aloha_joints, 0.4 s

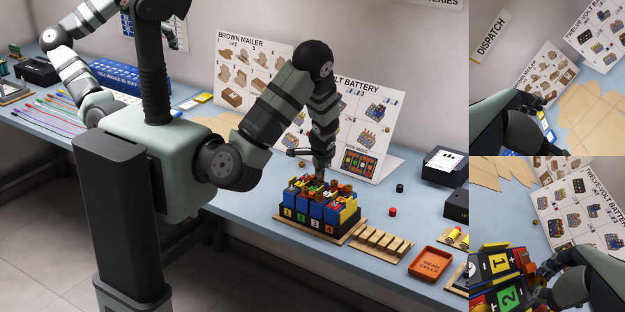R joints 145 17 -3 127 -12 12 -42, 460 -196 126, 0 0 -100, 89 46 0, 13, tips 13 27 104, 21 51 105, 6 54 105, -9 36 47. L joints 170 60 50 103 84 -19 -53, 435 359 400, 0 0 -100, -100 0 0, 81, tips 13 10 103, 18 -89 104, 3 -89 105, -11 -90 102. Torso joints 739. Base. Camera -854 -1015 1087, 66 57 -50, 63 -78 -6
[2.964, 1.042, 0.878, 1.792, 1.472, -0.337, -0.930, 1.00, 0.013, 0.010, 0.103, 0.018, -0.089, 0.104, 0.003, -0.089, 0.105, -0.011, -0.090, 0.102, 2.534, 0.297, -0.045, 2.221, -0.209, 0.208, -0.730, 0.16, 0.013, 0.027, 0.104, 0.021, 0.051, 0.105, 0.006, 0.054, 0.105, -0.009, 0.036, 0.047, 0.739, 0.000, 0.000, 0.000]

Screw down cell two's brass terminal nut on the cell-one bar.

[2.966, 1.045, 0.878, 1.796, 1.474, -0.336, -0.930, 1.00, 0.013, 0.010, 0.103, 0.018, -0.089, 0.104, 0.003, -0.089, 0.105, -0.011, -0.090, 0.102, 2.504, 0.117, 0.296, 2.287, 0.503, 0.364, 0.383, 0.00, 0.014, 0.041, 0.099, 0.019, 0.043, 0.102, 0.005, 0.044, 0.101, -0.009, 0.036, 0.047, 0.739, 0.000, 0.000, -0.001]
